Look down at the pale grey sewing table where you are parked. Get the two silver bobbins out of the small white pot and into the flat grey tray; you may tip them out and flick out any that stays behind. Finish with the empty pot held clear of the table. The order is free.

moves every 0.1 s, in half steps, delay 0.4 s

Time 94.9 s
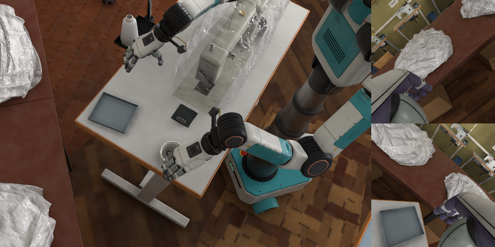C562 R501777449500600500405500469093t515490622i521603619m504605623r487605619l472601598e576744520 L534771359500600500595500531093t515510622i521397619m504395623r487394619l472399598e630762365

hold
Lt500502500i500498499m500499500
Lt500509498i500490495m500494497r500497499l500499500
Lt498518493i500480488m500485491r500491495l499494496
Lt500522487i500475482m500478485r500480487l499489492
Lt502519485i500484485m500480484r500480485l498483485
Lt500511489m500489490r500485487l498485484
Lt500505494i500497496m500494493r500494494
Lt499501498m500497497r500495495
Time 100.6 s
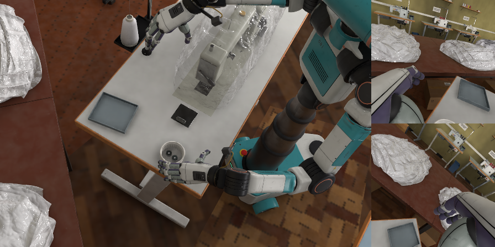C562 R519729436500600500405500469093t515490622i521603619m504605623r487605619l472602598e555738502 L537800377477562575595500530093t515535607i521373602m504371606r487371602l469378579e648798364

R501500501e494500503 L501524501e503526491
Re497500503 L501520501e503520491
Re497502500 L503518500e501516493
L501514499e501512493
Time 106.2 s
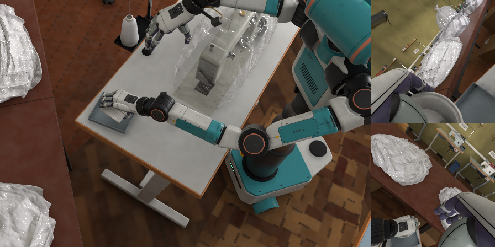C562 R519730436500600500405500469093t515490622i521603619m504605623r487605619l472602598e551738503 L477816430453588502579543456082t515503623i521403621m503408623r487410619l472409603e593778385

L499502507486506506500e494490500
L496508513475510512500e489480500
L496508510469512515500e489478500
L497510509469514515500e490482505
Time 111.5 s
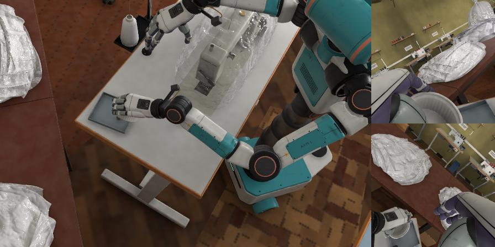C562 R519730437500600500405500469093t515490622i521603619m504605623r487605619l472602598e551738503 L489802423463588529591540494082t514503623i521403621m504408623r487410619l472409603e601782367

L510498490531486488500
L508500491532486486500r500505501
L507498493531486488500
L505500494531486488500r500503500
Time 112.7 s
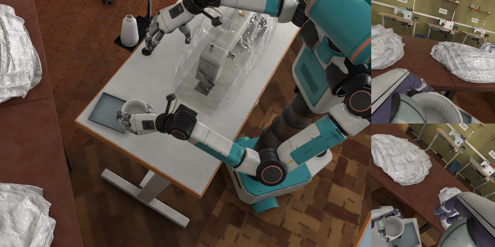C562 R519730436500600500405500469093t515490622i521603619m504605623r487605619l472602598e551739503 L494801419469562572592500539082t514503623i521403621m504408623r487410620l472409603e608792369

hold
hold
hold
hold
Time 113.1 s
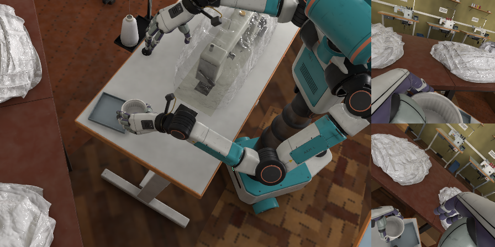C562 R518730437500600500405500469093t515490622i521603619m504605623r487605619l472602598e551738503 L494801419469562572592500539082t514503623i521403621m504408623r487410620l472409603e608792369

hold
hold
hold
hold
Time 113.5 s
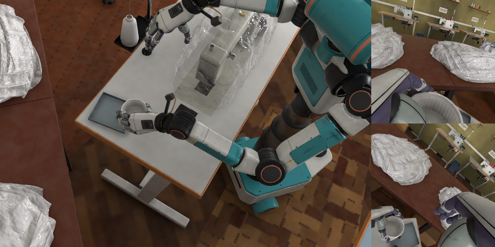C562 R518730437500600500405500469093t515490622i521603619m504605623r487605619l472602598e551739503 L494801419469562572592500539082t514503623i521403621m504408623r487410620l472409603e608792369

hold
hold
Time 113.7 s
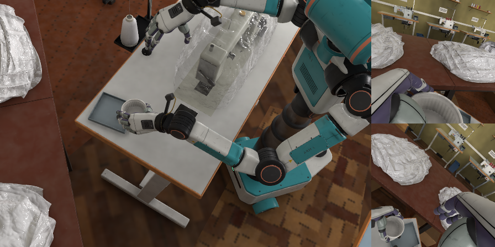C562 R518730437500600500405500469093t515490622i521603619m504605623r487605619l472602598e551739503 L494801419469562572592500539082t514503623i521403621m504408623r487410620l472409603e608792369

hold
hold
hold
hold
hold
hold
hold
hold
hold
L504496498
hold
hold
hold
hold
hold
hold
R501498501
hold
hold
hold
hold
hold
hold
hold
Lt502473500i499507501m501514499r500504501
hold
hold
Lt500473500r500502500
hold
hold
hold
Lt499473500r500503500
hold
hold
hold
Lt498473500
hold
hold
hold
hold
hold
hold
hold
hold
hold
hold
R500500500 L500498500
R500500503 L500498503
L500498503
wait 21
Lt500474500m502515499r501504500
R504498498 L504496498
hold
hold
hold
hold
hold
hold
R501498501
hold
L500498500
hold
hold
hold
hold
Lt501474500
hold
hold
hold
hold
hold
hold
hold
hold
hold
hold
hold
hold
hold
hold
hold
R503498500
L500498500
L501498501
R501498501 L501498501
hold
hold
hold
L503496497
hold
L501498499
hold
hold
hold
hold
hold
Lt499474499m502514499r500504501
hold
hold
Lt499474500r500502500
hold
hold
hold
hold
hold
hold
hold
hold
R501498501
L500498500
R500500497 L501498499t501474500r500503500
hold
L501498499
R501498501
L500498503
done
